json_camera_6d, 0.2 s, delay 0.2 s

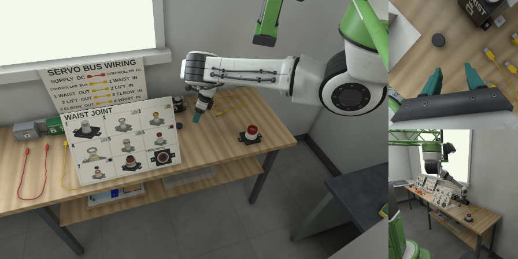R 14 -66 1199, -26 62 74, 25 -69 68, 54. Base. Camera 895, 4 -69 -72
{"arm": {"position": [0.014, -0.066, 1.199], "rotation": [-0.931, -0.365, -0.023, 0.254, -0.691, 0.676], "gripper": 0.054}, "base": [0.000, 0.000, 0.000]}

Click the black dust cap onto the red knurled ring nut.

{"arm": {"position": [-0.064, -0.052, 1.197], "rotation": [-0.949, -0.176, -0.262, -0.058, -0.719, 0.693], "gripper": 0.054}, "base": [0.000, 0.000, 0.000]}
